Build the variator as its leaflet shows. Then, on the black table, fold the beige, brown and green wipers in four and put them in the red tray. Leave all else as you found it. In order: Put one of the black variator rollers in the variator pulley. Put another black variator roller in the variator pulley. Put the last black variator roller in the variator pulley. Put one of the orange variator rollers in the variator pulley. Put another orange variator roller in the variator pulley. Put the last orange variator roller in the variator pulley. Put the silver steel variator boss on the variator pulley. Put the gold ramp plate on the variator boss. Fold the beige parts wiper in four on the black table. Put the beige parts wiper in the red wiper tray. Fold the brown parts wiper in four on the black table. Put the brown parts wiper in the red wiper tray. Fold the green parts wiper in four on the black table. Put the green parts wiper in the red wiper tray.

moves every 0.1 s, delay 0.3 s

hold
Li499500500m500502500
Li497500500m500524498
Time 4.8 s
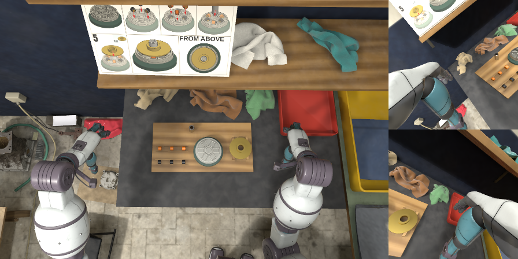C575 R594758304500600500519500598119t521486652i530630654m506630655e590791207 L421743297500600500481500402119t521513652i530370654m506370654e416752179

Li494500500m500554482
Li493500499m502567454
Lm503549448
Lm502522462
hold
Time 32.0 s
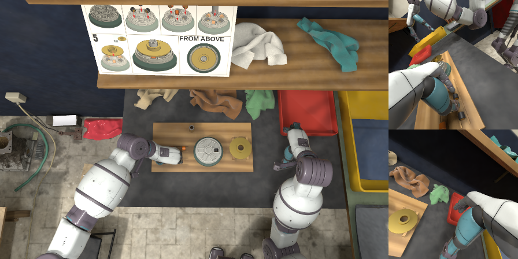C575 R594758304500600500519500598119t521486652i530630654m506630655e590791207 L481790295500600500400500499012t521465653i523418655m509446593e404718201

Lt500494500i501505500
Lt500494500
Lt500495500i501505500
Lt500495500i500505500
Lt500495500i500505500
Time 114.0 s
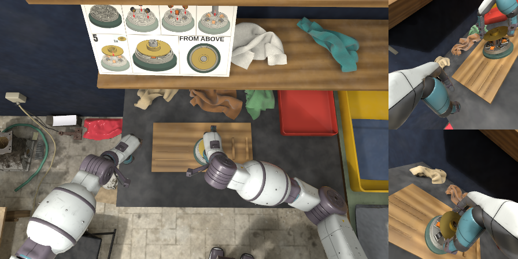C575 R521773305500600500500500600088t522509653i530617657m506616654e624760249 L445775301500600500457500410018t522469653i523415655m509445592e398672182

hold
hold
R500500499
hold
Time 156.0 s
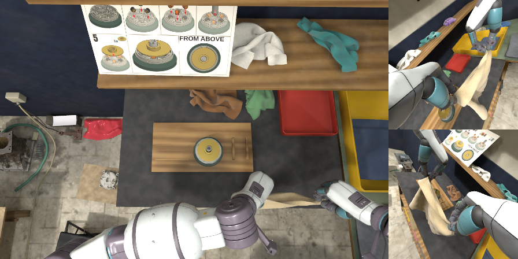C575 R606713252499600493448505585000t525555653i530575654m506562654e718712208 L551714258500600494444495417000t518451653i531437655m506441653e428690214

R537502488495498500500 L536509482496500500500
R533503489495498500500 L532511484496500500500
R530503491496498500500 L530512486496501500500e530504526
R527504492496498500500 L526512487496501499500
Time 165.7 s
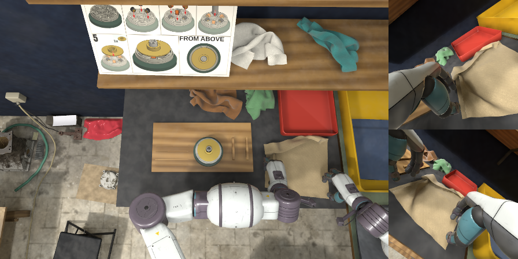C575 R643785267500600500491500600037t521529653i530587655m506587655e730747164 L584785279501600500505500400038t521471653i530413655m505413655e469733242

hold
R501504499500501500500 L499503499
R502508498500503500500 L499507497
R502512497500504500500 L498511495500499500500
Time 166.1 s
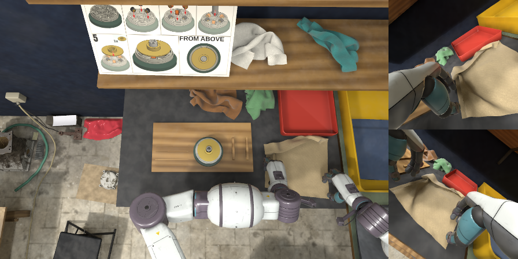C575 R643785267500600500491500600037t521529653i530587655m506587655e730747164 L584785279500600500505500400038t521471653i530413655m505413655e469733243

R502514497500505500500 L498513495
R502515497500505500500 L498513496500499500500
R501513499500504500500 L499513498
R500512499 L500511499500499500500
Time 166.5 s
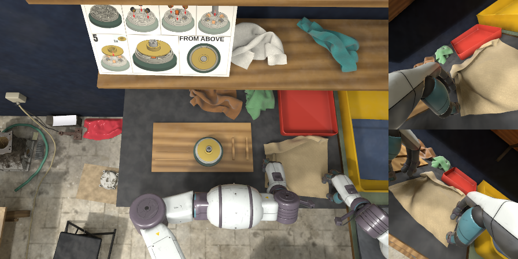C575 R643788267500600500495500600037t521529653i530587655m506587655e729748163 L583788278500600500506500400038t521471653i530413655m505413655e469734242

R500511500 L500511499e501502500
R501508500 L500508500
R501505500 L500505500
R500503500 L500503500
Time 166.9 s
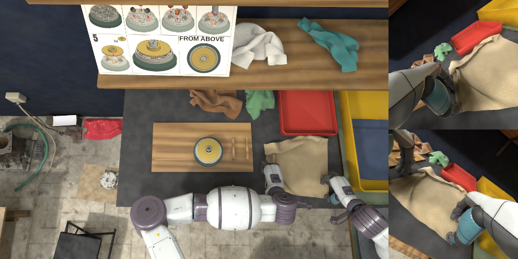C575 R644793266500600499499501600037t521529653i530587655m506587655e728751161 L583793277500600500507500400038t521471653i530413655m505413655e469737240

hold
hold
hold
hold
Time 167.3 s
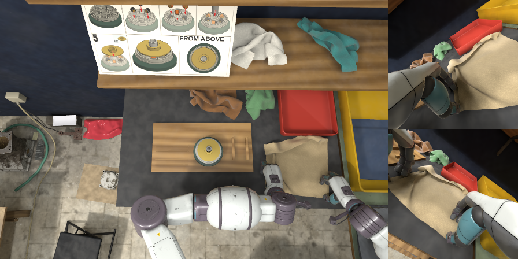C575 R644795266500600500499500600037t521529653i530587654m506587654e728752160 L583795277500600500507500400038t521471653i530413655m505413655e469737240

Rt500503500i500497500m500498500 L500502500
Rt500506499 L500503500
Rt501512498i500493499m500496499
Rt501517496i500488497m500494498
Rt501514496 Lt500499500
Rt501509498i500492498m500496499
Ri500497500m500497500
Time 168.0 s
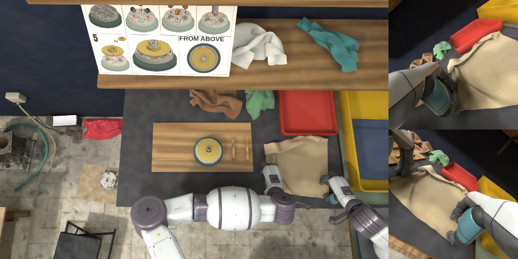C575 R644795266500600500499500600030t522535652i530585655m506585654e728752160 L583795277500600500507500400038t521471653i530413655m505413655e469738240

Ri500498500
Rt500503500i500497500m500497500
Rt500502500m500497500
Rt500500501i500499500
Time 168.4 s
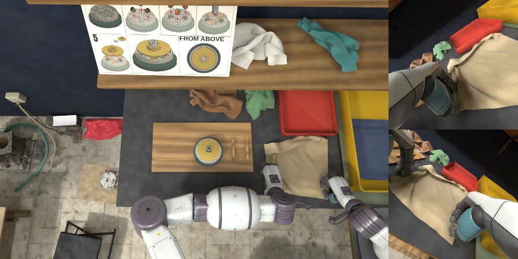C575 R644796266500600500499500600007t523548649i530574652m506579652e728752160 L583795277500600500507500400038t521471653i530413655m505413655e469738240

Rt498489504i500507503m500502502
Rm500503502 Li499501500
Rt499496502i500503501m500501501
Rt501508498i500496499m500497499
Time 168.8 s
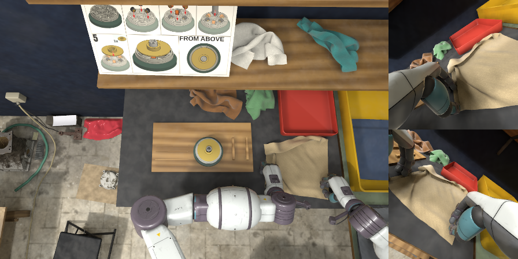C575 R644795266500600500499500600003t523550649i530571652m506576653e728752160 L583795277500600500507500400038t521471653i530413655m505413655e469738240

Rt502516495i500491497m500495498
Rt502516495i500491497m500495498 Li501500500
Rt501509497i500494498 Li501499500
Rm500498500 Lt501499500
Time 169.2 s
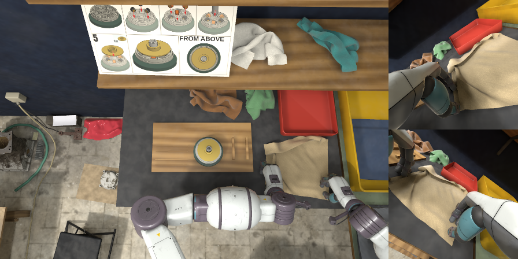C575 R644795266500600500499500600012t521543653i530575654m506577654e728752160 L583795277500600500507500400037t521471653i529414655m505413655e469738240

Rt499490504i500505502m500502502
Rt499493504i500502503m500500503
Rt499495503m500498502
Rt499501501i500499501m500497501
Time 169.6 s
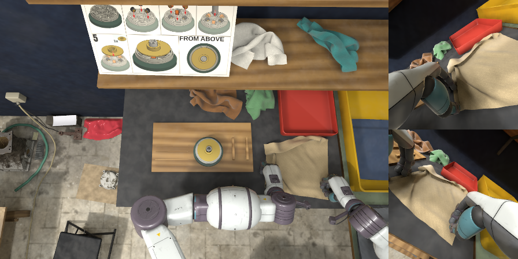C575 R644795266500600500499500600000t522553650i530570652m506572653e728752160 L583795277500600500507500400037t521471653i530413655m505413655e469738240

Rt500504500i500496500m500495500
Ri500495500m500494500
Rt500504500i500495500
Rt500503500i500494499m500494499
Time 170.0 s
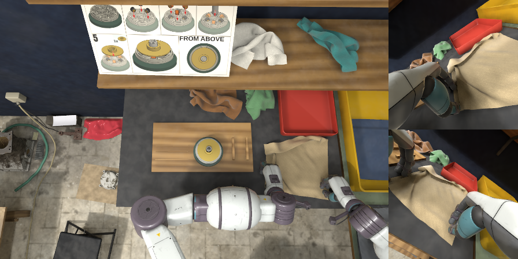C575 R644795266500600500499500600000t521549653i530570655m506570655e728752160 L583795277500600500507500400037t521471653i530413655m505413655e469738240

Rt500504500i500493499m500495500 Lt501499499
Rt500503499i500495498m500499499
Rt501510497i499491497m500497499
Rt502518494i499487495m500495497
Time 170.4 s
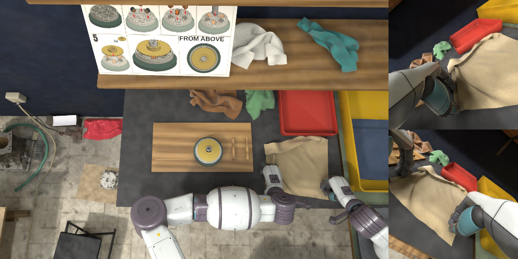C575 R644795266500600500499500600000t521551653i530567655m506564655e728752160 L583795277500600500507500400037t521471653i530413655m505413655e469738240

Rt502519493i499485495m500494497 Lt499501501
hold
hold
Ri499486494
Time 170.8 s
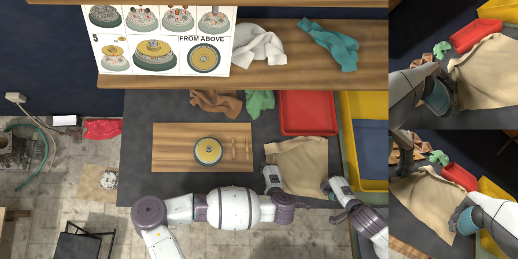C575 R644795266500600500499500600000t521554653i530566655m506562654e728752160 L583795277500600500507500400036t522470652i530413654m505413655e469738240

hold
R502502500
R505501499 Lt499502500
R508500499
R510499500
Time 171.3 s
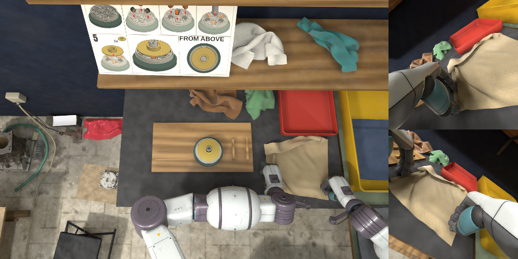C575 R644795266500600500499500600000t521554653i530566655m505561654e728752160 L583795277500600500507500400036t522470653i530413655m505413655e469738240

hold
L500501500
Lt499502500
R500500500 L500500500
